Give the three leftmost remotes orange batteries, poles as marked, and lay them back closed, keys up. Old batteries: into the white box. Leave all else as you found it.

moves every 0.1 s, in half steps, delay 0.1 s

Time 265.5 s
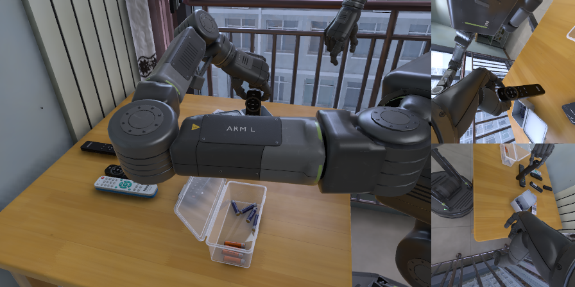C535 R593596494521597516423526441041t515508617i515585618m506543574r490540566l479539559e673554484 L517595433511588546403500523018t515476624i516430625m507455563r490457556l478458551e473568349

L406486441464440503500e502480434
L406490443463440498500e503488443
L405494445464440494500e504490454
L403496444465442490500e505494458
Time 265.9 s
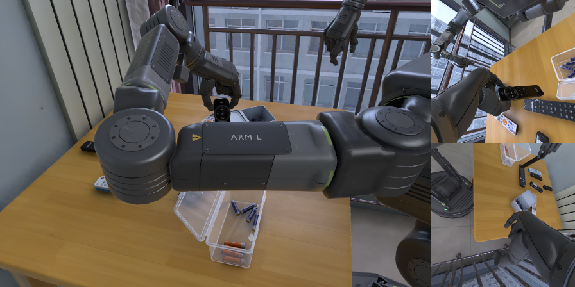C535 R593596494521597516423526441041t515508617i515585618m506543574r490540566l479539559e673554484 L494593418496598519403501475018t515476624i515430625m507455563r490457556l478458551e474563332

L404502442466442489500e506496464
L400504441467440485500
L402508442470440481500
L398512441471440478500t503483496
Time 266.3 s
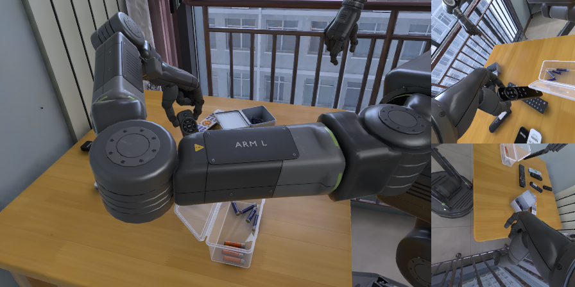C535 R593596494521597516423526441041t515508617i515585618m506543574r490540566l479539559e673553484 L477594407502600498419501442018t515476624i515430625m507455563r490457556l478458551e475563326

L397514443474442474500
L398516441476442473500
L400514440481442472500
L400516440485442471500e499502502
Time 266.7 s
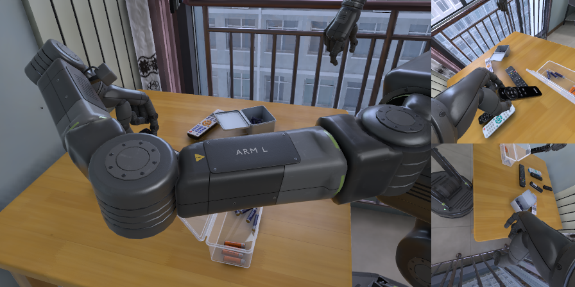C535 R593596494521597516423526441041t515508617i515585618m506543574r490540566l479539559e673554484 L456598395525596486450500413018t516476624i515430625m507455563r490457556l478458551e475565323

L406520443490446470500
L433536459493462479500
L465550482496482493500
L469548500500494515500
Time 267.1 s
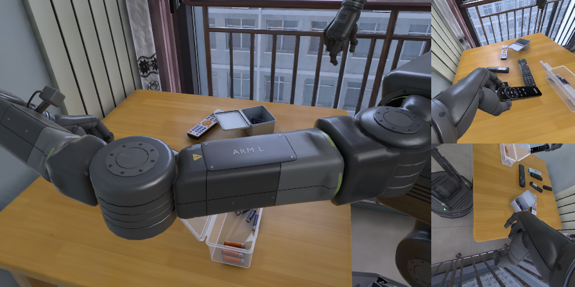C535 R593596493521597516423526441041t515508617i515585618m506543574r490540566l479539559e673554484 L440604385546588491481500402018t516476624i515430625m507455563r490457556l478458551e475567324

L457538507506498531500
L447536510508500539500
L445544512507502541500
L449554511507502535500
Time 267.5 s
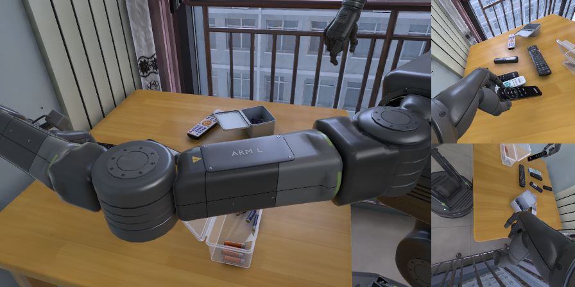C535 R593596493521597516423526441041t515508617i515585618m506543574r490540566l479539559e673554484 L430614386527596495482500402018t516476624i515430625m507455563r490457556l478458551e475569325

L456562509505500528500
L465566507504500522500
L476564506503500518500e498516508
L485558502503500513500
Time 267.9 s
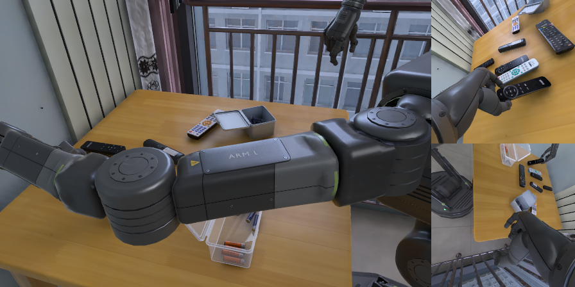C535 R593596494521597516423526441041t515508617i515585618m506543574r490540566l479539559e673554484 L421627388509600498482500402018t516476624i515430625m507455563r490457556l478458551e474573327

L491546502503500511500
L498538499501500511500t500483496
L501530498502498509500
L502516499
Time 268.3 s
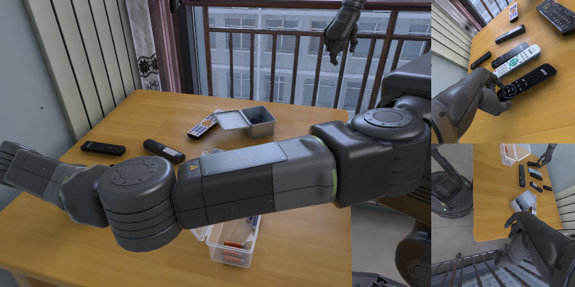C535 R593596493521597516423526441041t515508617i515585618m506543574r490540566l479539559e673554484 L418637389501600499482500402018t516476624i515430625m507455563r490457556l478458551e474576327

hold
L502498501
hold
hold
hold
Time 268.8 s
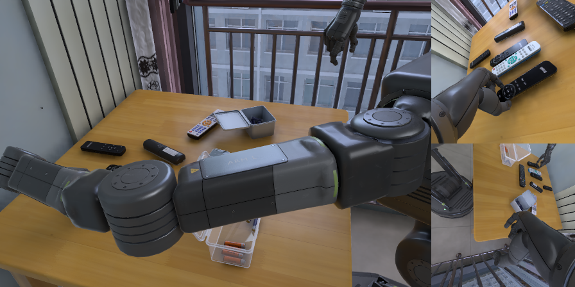C535 R593596494521597516423526441041t515508617i515585618m506543574r490540566l479539559e673554484 L418639388501600500482500402018t515476624i515430625m507455563r490457556l478458551e475577326

hold
L504496501
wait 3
Lt501491498i501509498
Lt499500500i500501500
Lt500501500i500499500
Lt500501500i500498500
Lt500502500i500498500
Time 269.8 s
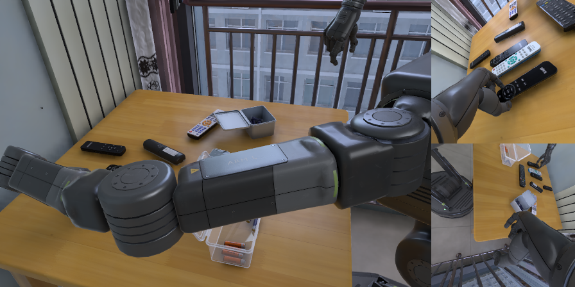C535 R593596493521597516423526441041t515508617i515585618m506543574r490540566l479539559e673554484 L418639389500600500482500402021t515478625i515428626m507455563r490457556l478458551e475577326

Lt500502500i500498500
Lt500506500i500494500m500501504r500501502l501502502
Li500495500m500500506r500502506l500501503
Li500497500m500500506r500501505l501502506
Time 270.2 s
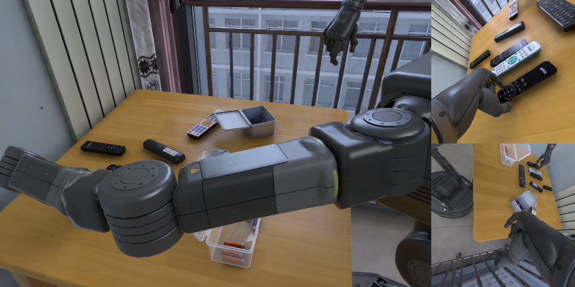C535 R593596493521597516423526441041t515508617i515585618m506543574r490540566l479539559e673554484 L418639389500600500482500402027t515482625i515424626m507456565r490458557l478459552e475577326

Lm499500506r500501503l500501504
Lm499501505r500500502
Lr500500502l500500502
Lm500501502r500500502
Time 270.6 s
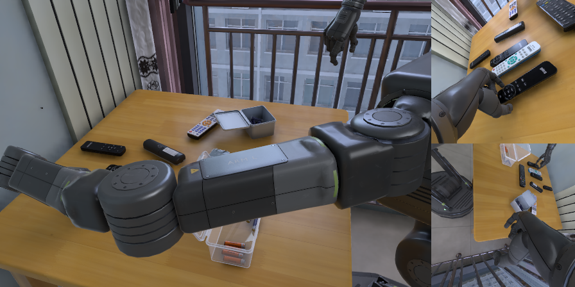C535 R593596493521597516423526441041t515508617i515585618m506543574r490540566l479539559e673554484 L418639389500600500482500402030t515484624i515422626m506456573r490459562l478461557e475577326

Lr500500502
Lr500500502l501500501
L502490501
L502466501r500501501l500500501
L502444499r500501501
L502454499
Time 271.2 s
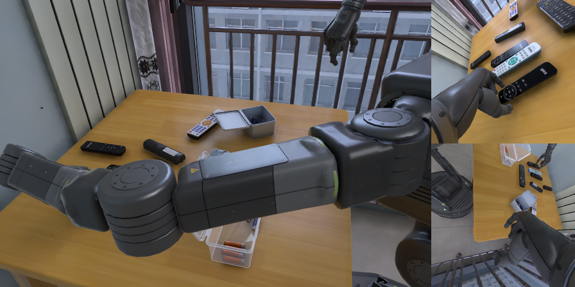C535 R593596494521597516423526441041t515508617i515585618m506543574r490540566l479539559e673554484 L418637389500600500482500402029t515484624i515422626m506457574r490459565l479461559e475576325

hold
hold
hold
hold
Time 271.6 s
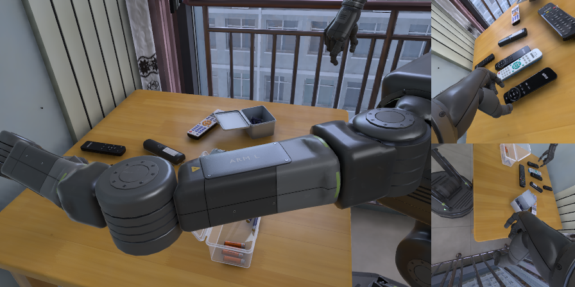C535 R593596493521597516423526441041t515508617i515585618m506543574r490540566l479539559e673554484 L418631389500600500482500402029t515484624i515422626m506457574r490460566l478461559e475574324

B500500499
B502501489
B504503474
B506504462
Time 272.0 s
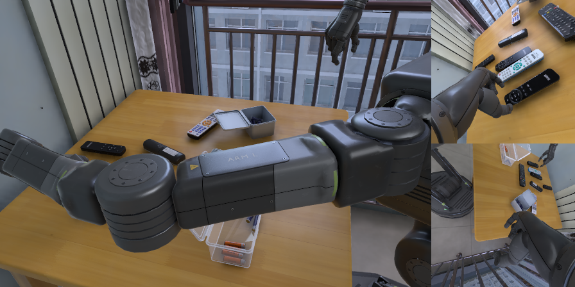C535 R595596494521597516422526443041t515508617i515585618m506543574r490540566l479539559e674554484 L419631392500600500481500402029t515484624i515422626m506457574r490460566l478461559e474574326

B506504464
B505503478
hold
hold
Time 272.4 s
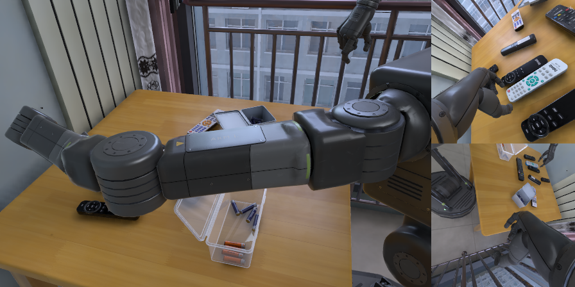C535 R603596496522597514418526450041t515508617i515585618m506543574r490540566l479539559e683554478 L419631410500600500472500404029t515484624i515422626m506457574r490460566l478461559e469574340

hold
hold
hold
hold
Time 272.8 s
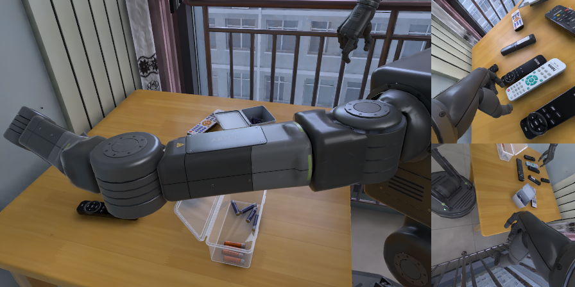C535 R603596495522597514418526449041t515508617i515585618m506543574r490540566l479539559e682554478 L419631409500600500473500404029t515484624i515422626m506457574r490460566l478461559e469574339

hold
hold
L512490530500506500500t500503500i500497500
L523484560500512500500
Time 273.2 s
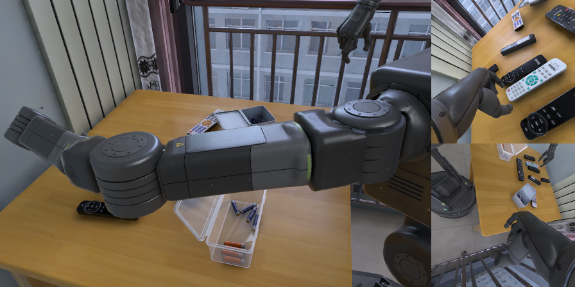C535 R603596495522597514418526449041t515508617i515585618m506543574r490540566l479539559e682554478 L419631410500600500472500404030t515485624i515422626m506457574r490460566l478461559e469574341

L528482580500516500500t500502500i500498500
L526484571499514502500
L518488547
hold
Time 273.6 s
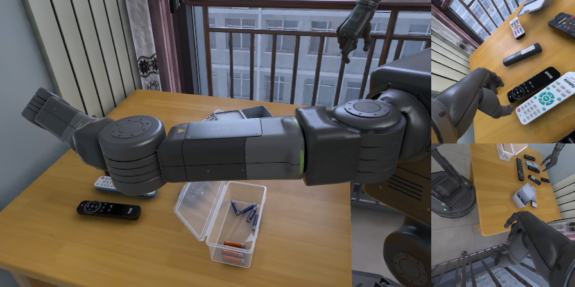C535 R603596496522597514418526449041t515508617i515585618m506543574r490540566l479539559e682554478 L424628424500600500463500407033t515486624i515420626m506457574r490460566l478461559e468574350

hold
hold
hold
L502496501
L502496501
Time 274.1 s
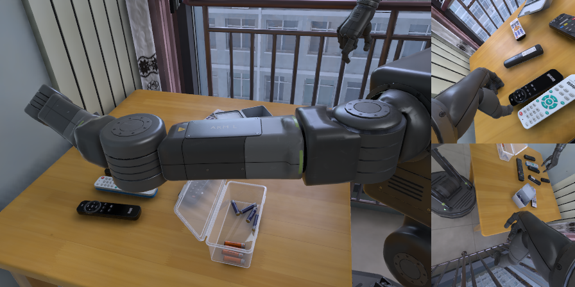C535 R603596495522597514418526449041t515508617i515585618m506543574r490540566l479539559e682554478 L424628425500600500463500407033t515486624i515420626m506457574r490460566l478461559e468574352

hold
hold
L505512497
L509528498500498500500
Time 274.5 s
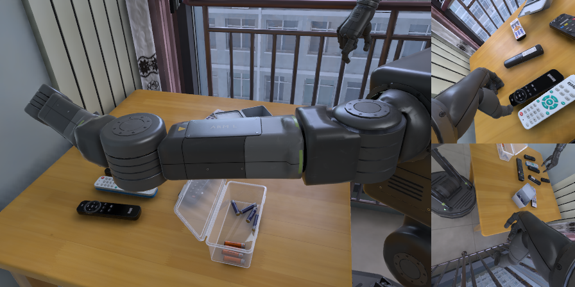C535 R603596496522597514418526449041t515508617i515585618m506543574r490540566l479539559e682554478 L424628425500600500463500407033t515486624i515420626m506457574r490460566l478461559e468574352

L507534498
L504530499
L502528499
L502528499
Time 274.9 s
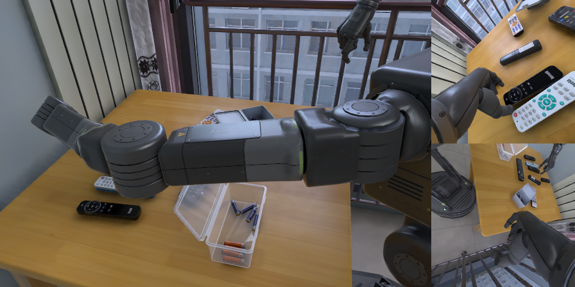C535 R603596496522597514418526449041t515508617i515585618m506543574r490540566l479539559e682554478 L425635425500600500464500407033t515486624i515420626m506457574r490460566l478461559e468577351

hold
L502504499
hold
Lt500494500i500505500
hold
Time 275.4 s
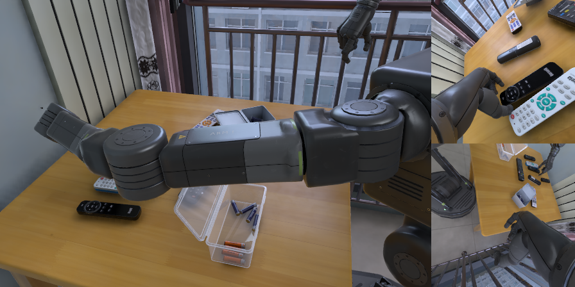C535 R603596496522597514418526449041t515508617i515585618m506543574r490540566l479539559e682554478 L425639425500600500464500407033t515486624i515420626m506457574r490460566l478461559e469578352

Li500505500
Lt500496500i500506500
Lt500496500
Lt500496500i500506500
